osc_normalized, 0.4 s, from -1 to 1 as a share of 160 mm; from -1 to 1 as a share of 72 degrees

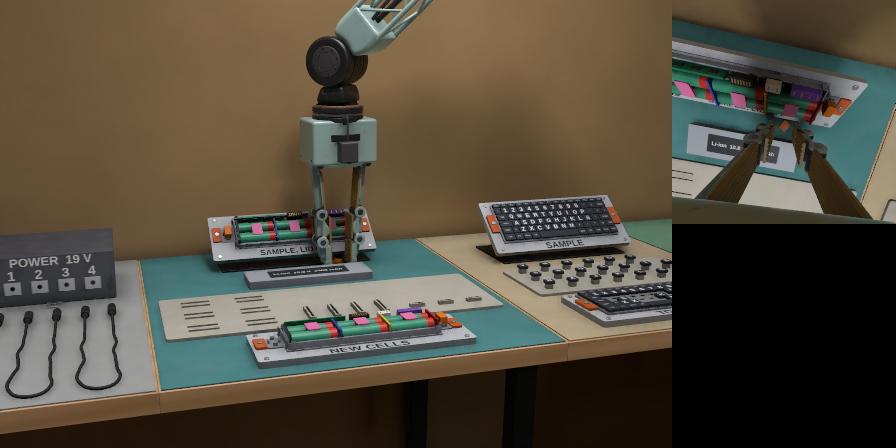R 685 -590 32, -1 0 -100, -100 -7 1, 34. Base. Camera 1064 738 421, -26 -93 -24, -96 27 0

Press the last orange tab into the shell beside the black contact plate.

[-0.001, 0.004, -0.038, 0.000, -0.003, 0.003, 0.61, 0.000, 0.000, 0.000]
